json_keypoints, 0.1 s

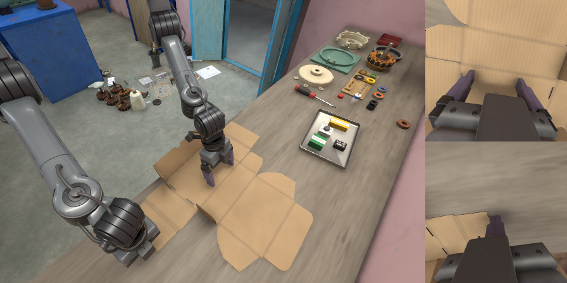R 616 -279 805, 0 0 -100, 7 -100 0, 0. L 599 35 798, 24 1 -97, 6 -100 0, 94. Base. Camera 827 -270 1409, -42 48 -77, 74 68 2
{"right": {"points": [616.0, -278.8, 925.5, 615.4, -268.9, 805.5, 616.7, -288.8, 805.5]}, "left": {"points": [569.8, 33.0, 914.1, 602.1, -22.1, 797.6, 595.2, 91.6, 797.6]}, "base": [0.0, 0.0, 0.000]}

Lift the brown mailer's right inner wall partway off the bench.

{"right": {"points": [616.1, -278.8, 926.5, 615.3, -266.7, 806.5, 616.9, -291.1, 806.5]}, "left": {"points": [566.7, 33.6, 901.9, 599.5, -21.6, 785.6, 592.7, 92.2, 785.5]}}
